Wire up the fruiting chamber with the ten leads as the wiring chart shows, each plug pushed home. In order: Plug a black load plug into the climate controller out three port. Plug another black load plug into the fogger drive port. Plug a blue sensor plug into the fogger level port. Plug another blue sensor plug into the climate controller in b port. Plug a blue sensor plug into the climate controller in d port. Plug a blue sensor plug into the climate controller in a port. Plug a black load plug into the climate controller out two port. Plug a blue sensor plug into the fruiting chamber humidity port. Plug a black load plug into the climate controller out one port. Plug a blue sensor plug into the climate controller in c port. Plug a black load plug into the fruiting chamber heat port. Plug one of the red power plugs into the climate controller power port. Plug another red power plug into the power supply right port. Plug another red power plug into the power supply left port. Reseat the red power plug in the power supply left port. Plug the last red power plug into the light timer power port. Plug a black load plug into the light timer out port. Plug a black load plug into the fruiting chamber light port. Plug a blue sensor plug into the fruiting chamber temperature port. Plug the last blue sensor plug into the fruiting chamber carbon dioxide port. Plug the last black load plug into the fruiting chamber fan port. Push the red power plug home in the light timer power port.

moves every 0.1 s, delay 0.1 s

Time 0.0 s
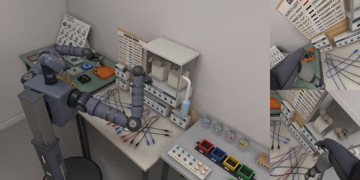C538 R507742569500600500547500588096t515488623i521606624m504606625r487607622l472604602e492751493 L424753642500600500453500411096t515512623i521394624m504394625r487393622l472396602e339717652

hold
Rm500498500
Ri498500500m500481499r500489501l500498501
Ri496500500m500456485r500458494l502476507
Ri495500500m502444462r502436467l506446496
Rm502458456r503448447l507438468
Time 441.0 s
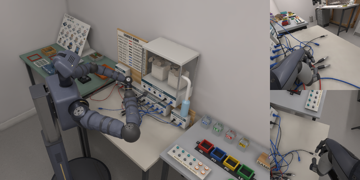C538 R492778537487578561537561430009t518530606i518564608m507543574r490540566l478539560e488720447 L473824610461588474444500583009t517470606i518436608m506457574r490460566l478461560e407759658

L495526493
L499524499
L500518500
L500512501
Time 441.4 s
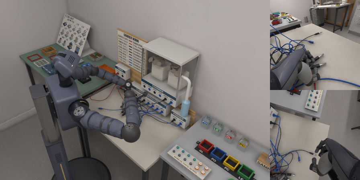C538 R492778537487578561537561430009t518530606i518564608m507543574r490540566l478539560e488720447 L470833607459588477450500587009t517470606i518436608m506457574r490460566l478461560e408764655

L499508500
Lt500496500i500503501
L498506500
L498506500t500496500i500503501
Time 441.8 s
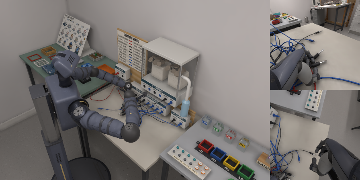C538 R492778537487578561537561430009t518530606i518564608m507543574r490540566l478539560e488720447 L470835607461589476450501587007t517469606i518437607m506457574r490460566l478461560e409765654

Lt500497500i500504501
hold
Lt501498498i501503499
Lt502486492i503514492m500500498r500499498l501499498
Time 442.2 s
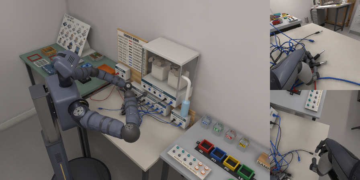C538 R492778537487578561537561430009t518530606i518564608m507543574r490540566l478539560e488720447 L471835607461589476450502586002t517465607i518441608m506457574r490460566l478461560e409765654

Lt504476484i505522484m500500497r500500497
Lt504473481i506524482m500500497l501499497
Lm500500497r500500497
Lt504473480i506524482m500500497r500500497l501500498
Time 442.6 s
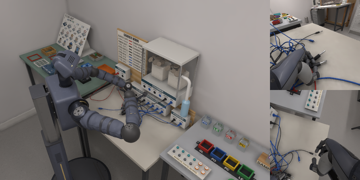C538 R492778537487578561537561430009t518530606i518564608m507543574r490540566l478539560e488720447 L471835607461589476450502587001t518465607i518442607m506457571r490460564l479460558e409765654

Lm500500497l500500498
Lt503472479i506525481m500500497r500500497l500500498
hold
L497504500m500500497r500499497l500499498
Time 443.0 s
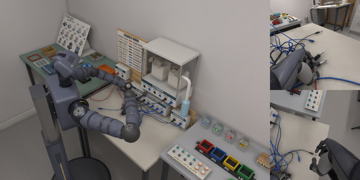C538 R492778537487578561537561430009t518530606i518564608m507543574r490540566l478539560e488720447 L471835607461589476450502587000t518465607i518442607m506457568r490460561l479460555e409765654

L496497500501501501500
L495486500501502501500
L492472501501507501500t504472478i506527480m500499498r500499498l500499498
L488463503501513500500
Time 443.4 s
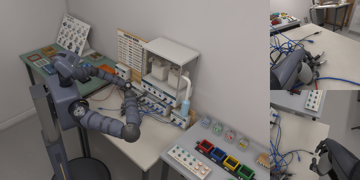C538 R492778537487578561537561430009t518530606i518564608m507543574r490540566l478539560e488720447 L470833607460589477451501587000t518464607i518441608m506457565r490459558l478459553e408763655

L486465505500516500500
L488473505500515501500i507528478m500499499r500499499
L493486503500509501500
hold
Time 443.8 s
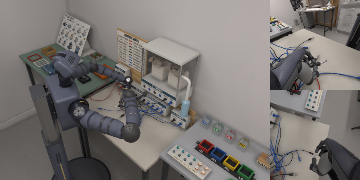C538 R492778537487578561537561430009t518530606i518564608m507543574r490540566l478539560e488720447 L464819609456589486470500595000t518463607i518440609m506456563r490458557l478458551e408756658

hold
hold
L500499500
hold
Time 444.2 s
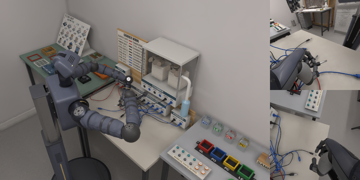C538 R492778537487578561537561430009t518530606i518564608m507543574r490540566l478539560e488720447 L464818610455589488473500596001t518463607i518440609m506455563r490457556l478458551e408755658

L499498502504504501500
L497497505508508502500
L495495507513512502500
L494493509517516501500
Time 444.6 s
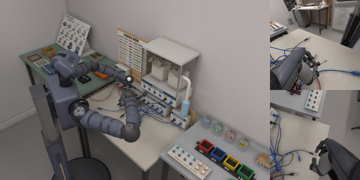C538 R492778537487578561537561430009t518530606i518564608m507543574r490540566l478539560e488720447 L463817611453588495479494597001t518463607i518440609m506455563r490457556l478458551e410754657

L492491512519520500500
L490490514518523500500
L489489516515526499500
L489488517510528498500
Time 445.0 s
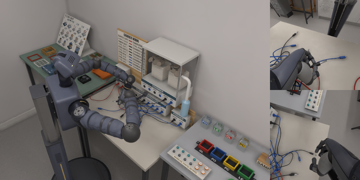C538 R492778537487578561537561430009t518530606i518564608m507543574r490540566l478539560e488720447 L460814618457584531506468595001t518463607i518440609m506455563r490457556l478458551e416745655

L488488518502528499500
L488488519494527502500
L490489518487525507500
L491490516484524511500
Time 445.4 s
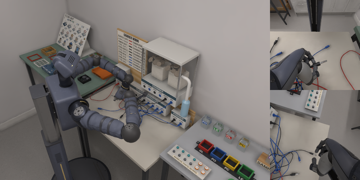C538 R492778537487578561537561430009t518530606i518564608m507543574r490540566l478539560e488720447 L455808626476583550544464582000t518463607i518440609m506455563r490457556l478458551e415740656

L492491517486524511500e504491498
L493491519489525510500e509477495
L494491522492527509500e509472493
L495491524494529508500e507472493
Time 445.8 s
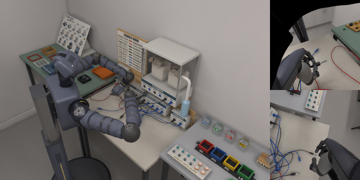C538 R493778537487578561537561430009t518530606i518564608m507543574r490540566l478539560e488720447 L452804634479589540575489565000t518463607i518440609m506455563r490457556l478458551e416735656

L495491525497530505500e501476497
L496491527498530503500e494480502
L495492527499530502500
L496493527500530501500
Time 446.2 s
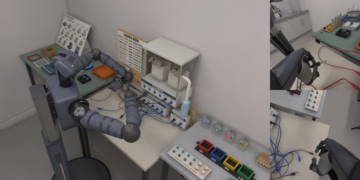C538 R493778537487578561537561430009t518530606i518564608m507543574r490540566l478539560e488720447 L451801643488590542595498532000t518463607i518440609m506455563r490457556l478458551e416725655

L497494526500530500500
L498494526499530500500
L499495525499531500500
L500498524499530500500
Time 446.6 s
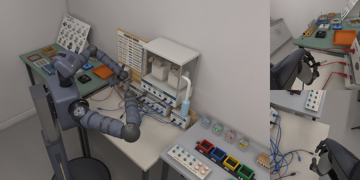C538 R492778537487578561537561430009t518530606i518564608m507543574r490540566l478539560e488720447 L450798656508591542598500481000t518463607i518440609m506455563r490457556l478458551e409720659

L502500521500528501500
L504500519500525501500
L506501518500522500500
L507501517500518500500
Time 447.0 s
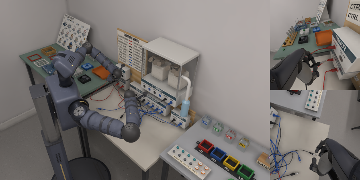C538 R492778537487578561537561430009t518530606i518564608m507543574r490540566l478539560e488720447 L451798666524591534582500442000t518463607i518440609m506455563r490457556l478458551e399717663

L507501514500511500500e490505505
L508500511500505500500e494507504
L505500507
hold
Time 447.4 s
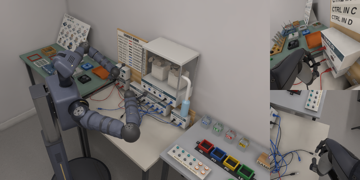C538 R492778537487578561537561430009t518530606i518564608m507543574r490540566l478539560e488720447 L455798672529591529570500428000t518463607i518440609m506455563r490457556l478458551e394718666

hold
hold
hold
L504499503502501497500
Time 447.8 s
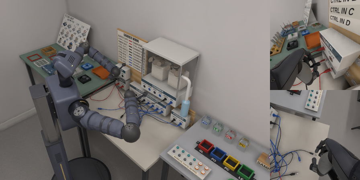C538 R492778537487578561537561430009t518530606i518564608m507543574r490540566l478539560e488720447 L455798672529591529569500428000t518463607i518440609m506455563r490457556l478458551e394718666

L508497505504502495500
hold
L502499501501501499500
hold
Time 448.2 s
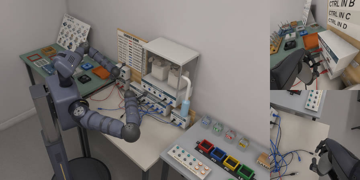C538 R492778537487578561537561430009t518530606i518564608m507543574r490540566l478539560e488720447 L457797674534589531568500427000t518463607i518440609m506455563r490457556l478458551e394718666

hold
hold
L500500501
L500500502
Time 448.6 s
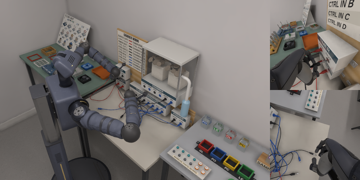C538 R492778537487578561537561430009t518530606i518564608m507543574r490540566l478539560e488720447 L458797674534589531568500427000t518463607i518440609m506455563r490457556l478458551e394718666

L501500502
L502500502
L503499502
L503499504
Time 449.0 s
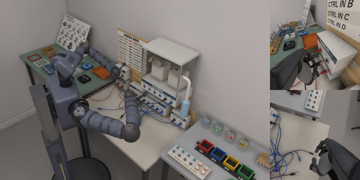C538 R492778537487578561537561430009t518530606i518564608m507543574r490540566l478539560e488720447 L458797675534589531568500427000t518463607i518440609m506455563r490457556l478458551e395718666

L504500504500499500500
L503500503
hold
hold
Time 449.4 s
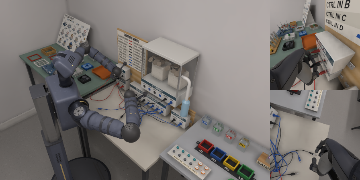C538 R492778537487578561537561430009t518530606i518564608m507543574r490540566l478539560e488720447 L460797676534589532569500427000t518463607i518440609m506455563r490457556l478458551e395719665

hold
L502500502
L505500505e501507501
L506500505e500509502
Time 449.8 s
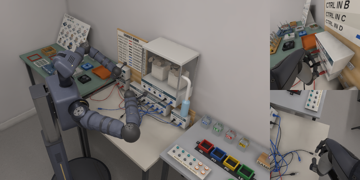C538 R492778537487578561537561430009t518530606i518564608m507543574r490540566l478539560e488720447 L460797676534589532569500427000t518463607i518440609m506455563r490457556l478458551e396719665

L506500506e501507501
L507500506e502504500
L508500506
L509500507500499500500
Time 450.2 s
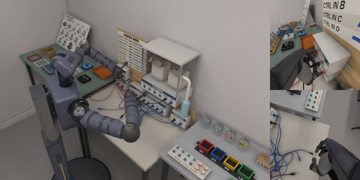C538 R492778537487578561537561430009t518530606i518564608m507543574r490540566l478539560e488720447 L462797678533589532569500427000t517463607i518440609m506455563r490457556l478458551e396721666

L509500508
L509500508
L508500507
L507499507
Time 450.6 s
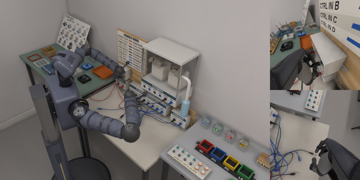C538 R492778537487578561537561430009t518530606i518564608m507543574r490540566l478539560e488720447 L464797680532589532570500428000t516462606i518440609m506455563r490457556l478458551e398722665

hold
L507500507
hold
L506500506t505479485i505523484
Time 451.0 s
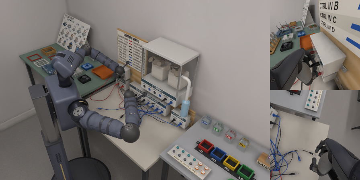C538 R492778537487578561538561430009t518530606i518564608m507543574r490540566l478539560e488720447 L464797680533589532570500428000t516462606i518440609m506455563r490457556l478458551e398722665

L502500503t502492496i502509496
L499500500t500501500i500499500
L499500499t500502500i500498500
L499499499499500501500t500503500i499496500
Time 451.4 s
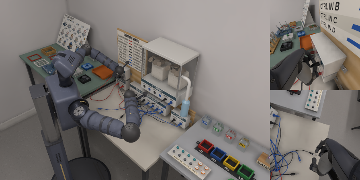C538 R492778537487578561537561430009t518530606i518564608m507543574r490540566l478539560e488720447 L464797680533589532570500428001t516463606i518439609m506455563r490457556l478458551e397722665

L497493497t500504500i499496500
L494486493500498500500t501506501i500496499m500501505r500501502l501502502
L490482484499492500500t501505500i500499499m500501506r500502506l500501503
L486482475497484500500m500500506r500500505l501502506
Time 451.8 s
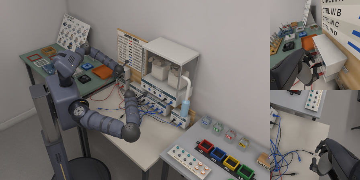C538 R492778537487578561537561430009t518530606i518564608m507543574r490540566l478539560e488720447 L462793678532589532572500430008t516468607i518435609m506456565r490458557l478459552e396720666

L485488467496476500500t501501500m500500506r500501503
L485496462495470500500i500501500m500500505r500500502l500500503e520496490
L488502462495467498500m500501504r500500502l500500502e522495488
L493504465496466497500m500500502r500500502l500500502e521496488
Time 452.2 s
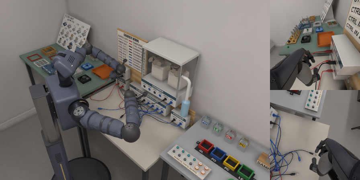C538 R492778537487578561537561430009t518530606i518564608m507543574r490540566l478539560e488720447 L455789664520591536592495461010t517470606i517435608m506456573r490459562l478460557e401719663

L497506468497465496500r500500502e520497488
L500508469499466495500r500500502e518503490
L503509471500466494500r500500502e516508492
L506511473501466494500r500501501
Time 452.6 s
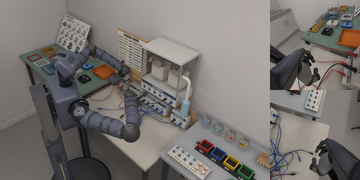C538 R492778537487578561537561430009t518530606i518564608m507543574r490540566l478539560e488720447 L454791651508591540599489505009t517470607i518436608m506456574r490459565l478461559e409718658

L508511474502467494500r500501501
L509511475503467495500
L509512476504467496500
L510513477504467497500
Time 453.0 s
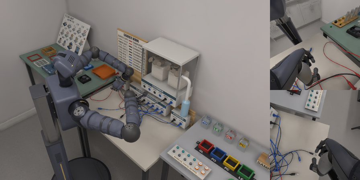C538 R492778537487578561537561430009t518530606i518564608m507543574r490540566l478539560e488720447 L457797639492589544580479557009t517470607i518436608m506456574r490460566l478461559e415722655

L511513477504466498500
L511513476503466499500
L511514476502467500500
L512516477500467501500
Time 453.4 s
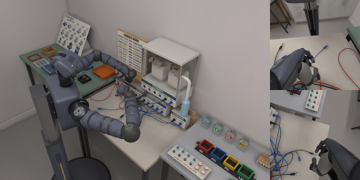C538 R492778537487578561537561430009t518530606i518564608m507543574r490540566l478539560e488720447 L461802628471587540542474587009t517470607i518436608m506456574r490460566l478461559e419727653

L513517478498467501500
L513517478496467501500
L513518478494467500500
L513519479492467500500
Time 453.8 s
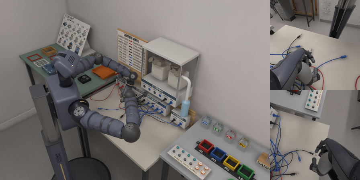C538 R492778537487578561537561430009t518530606i518564608m507543574r490540566l478539560e488720447 L466810617454587518495478597009t517470607i518436608m506456574r490460566l478461559e420734652

L513520479491468498500
L514520480490469497500
L512518481491472496500
L510515484492475495500
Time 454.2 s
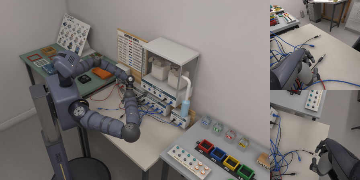C538 R492778537487578561537561430009t518530606i518564608m507543574r490540566l478539560e488720447 L472818607455588484450491586009t517470607i518436608m506456574r490460566l478461559e415743656

L507511487494481496500
L505509491496487497500
L503505495498493498500
hold
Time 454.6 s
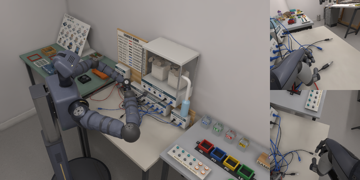C538 R492778537487578561537561430009t518530606i518564608m507543574r490540566l478539560e488720447 L476823601466588467430500571009t517470607i518436608m506456574r490460566l478461559e410748659

hold
L491502493501495499500
L483506486501490499500
L480512484500489499500
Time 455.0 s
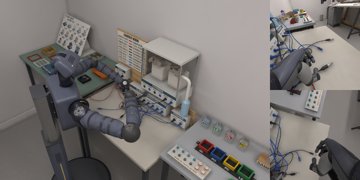C538 R493778537487578561537561430009t518530606i518564608m507543574r490540566l478539560e488720447 L475824600468588466427500568009t517470607i518436608m506456574r490460566l478461559e408748660

L482519486500491499500
L489523491500494500500
L496523496
L500518499
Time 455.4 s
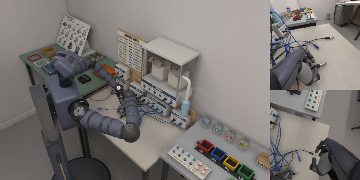C538 R492778537487578561537561430009t518530606i518564608m507543574r490540566l478539560e488720447 L468832594474589462418500557009t517470607i518436608m506456574r490460566l478461559e404749662

L500512500
hold
hold
L500502500t500496500i501504500
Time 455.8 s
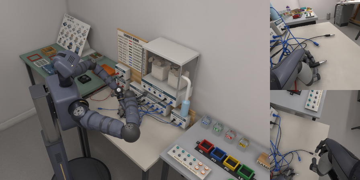C538 R492778537487578561537561430009t518530606i518564608m507543574r490540566l478539560e488720447 L468836594474589462418501557009t518470606i518436608m506456574r490460566l478461559e404752661

Lt500495500i501505500
Li501505500
Li500505500
Lt500498498i501505497
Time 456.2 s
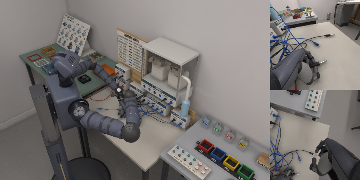C538 R492778537487578561537561430009t518530606i518564608m507543574r490540566l478539560e488720447 L468836594474589462418501557003t518466606i519440608m506456574r490460566l478461559e404752661

Lt501486492i503515491m500500498r500500498l501500498
Lt503476484i505523483m500500497r500500497
Lt503474483i506524482m500500497l501500497
Lt503474483m500500497r500500497
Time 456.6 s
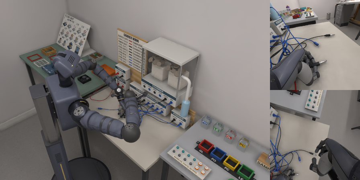C538 R492778537487578561537561430009t518530606i518564608m507543574r490540566l478539560e488720447 L468836594474589462418501558000t518465605i519443606m507456572r490460564l479461558e404752661

Lm500500497r500500497l500500498
Li506525482m500500497r500500497l500500498
Lt504474482m500500497r500500497l500499498
hold
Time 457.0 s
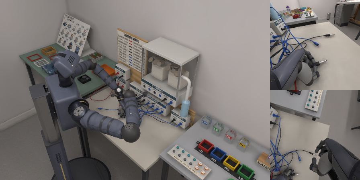C538 R492778537487578561537561430009t518530606i518564608m507543574r490540566l478539560e488720447 L468836594474589462418501558000t518464605i519442607m507456568r490460561l479461555e404752661

Lm500500497r500499497l500499498
hold
Li506526481m500500497l500499498
Lm500499498r499499498l500499498
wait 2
Lr500498499
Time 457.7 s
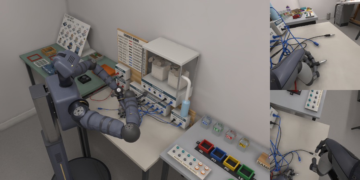C538 R492778537487578561537561430009t518530606i518564608m507543574r490540566l478539560e488720447 L468836594474589462418501558000t518464605i519442607m507455563r490459557l478459551e404752661

hold
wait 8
L499492501500501500500
L499482501500504500500
L502472504500511500500t503475483i506525482m500500499
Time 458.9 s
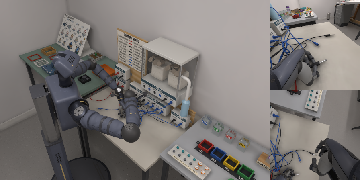C538 R492778537487578561537561430009t518530606i518564608m507543574r490540566l478539560e488720447 L468835594474589462419501558000t518464605i518442607m507455563r490457556l478458551e404752661

L504466506501520500500t502479486i505522485m500499498r500499499l500499499
L505468508501527500500t502482489i504519488
L506472509501530501500t501485491i503516490
L505475508503530502500t502482489i504519488m500500501
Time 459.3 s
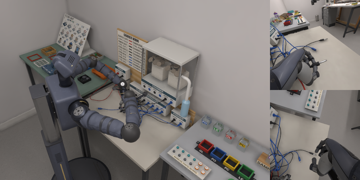C538 R492778537487578561537561430009t518530606i518564608m507543574r490540566l478539560e488720447 L469822597465589471437500578001t518464606i518442608m507454561r490456555l478458550e408746660

L503477506507530502500t502479487i504521486r500500501l500501501
L501480503511529503500t503476484i504523483m500501501
L500483501515527503500t504474481i506525481
L499485499518525502500t504473480i506526480
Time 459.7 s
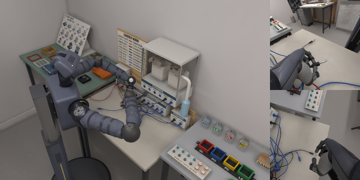C538 R492778537487578561537561430009t518530606i518564608m507543574r490540566l478539560e488720447 L470813600455589498477490597001t518464606i519443608m507454562r490456556l478458551e420741652

L498487498519525501500t504475482i506525482
L499488499518525499500i506525481l501500500
L501487500516526497500t504474481i506526480
L502486502514527496500t503477484i505523483r500500499
